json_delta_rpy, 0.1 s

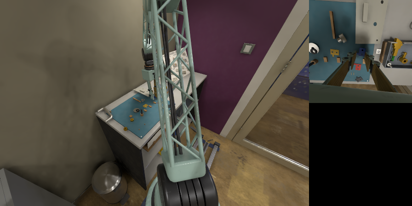R 519 -506 37, -12 -1 -99, -10 -99 2, 35. Head -53 39. Camera 31 141 618, 46 -62 -63, -80 -60 0

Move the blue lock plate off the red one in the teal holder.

{"arm": {"position": {"x": 0.0, "y": 0.0, "z": -1.1}, "grip": 0.17}}
